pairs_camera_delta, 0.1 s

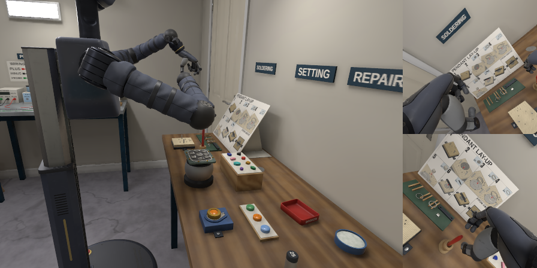R 13 -60 1128, -3 95 30, 91 -10 40, 29, tips 15 25 124, 24 69 125, 6 69 125, -10 40 66, -21 39 59. L -59 -315 1272, -3 95 31, -99 2 -16, 19, tips 17 -23 106, 17 -70 107, 6 -43 74, -10 -40 66, -21 -39 60. Base. Camera 464, 3 -95 -31

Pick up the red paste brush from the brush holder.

R: position x=-2 y=+7 z=+4 rotation rx=+0.1 ry=+0.1 rz=+0.0 grip=+1 thumb thumb_x=+0 thumb_y=+0 thumb_z=+0 index index_x=+0 index_y=+0 index_z=+0 middle middle_x=+0 middle_y=+0 middle_z=+0 little little_x=+0 little_y=+0 little_z=+0 | L: grip=-1 thumb thumb_x=+0 thumb_y=+0 thumb_z=+1 index index_x=-1 index_y=+0 index_z=+0 middle middle_x=+0 middle_y=+0 middle_z=-1 ring ring_x=+0 ring_y=+0 ring_z=+0 little little_x=+0 little_y=+0 little_z=-1 | base forward=+0 left=+0 turn_left=+0.0
